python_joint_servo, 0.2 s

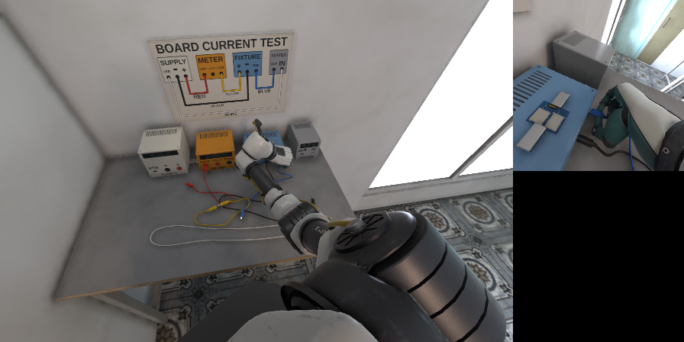R joints 24 20 62 -24 -87 120, 472 -528 29, 29 -17 -94, -50 -87 0, 1, tips 16 35 106, 18 57 108, 7 45 63, -10 43 56, -22 42 51. Torso joints 435. Base. Head -40 49. Camera 49 -53 685, 51 -42 -75, -64 -77 0
arm.servo_j([0.424, 0.344, 1.091, -0.414, -1.511, 2.087])
arm.gripper.move(0.001)
arm.move_thumb(0.016, 0.035, 0.106)
arm.move_index(0.018, 0.057, 0.108)
arm.move_middle(0.007, 0.045, 0.063)
arm.move_ring(-0.010, 0.043, 0.056)
arm.move_little(-0.022, 0.042, 0.051)
torso.move(0.435)
base.move(0.000, 0.000, 0.000)
head.move(-0.699, 0.848)

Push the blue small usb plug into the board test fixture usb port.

arm.servo_j([0.452, 0.344, 1.052, -0.417, -1.491, 2.085])
arm.gripper.move(0.000)
arm.move_thumb(0.021, 0.055, 0.094)
arm.move_index(0.023, 0.038, 0.095)
arm.move_little(-0.021, 0.042, 0.051)
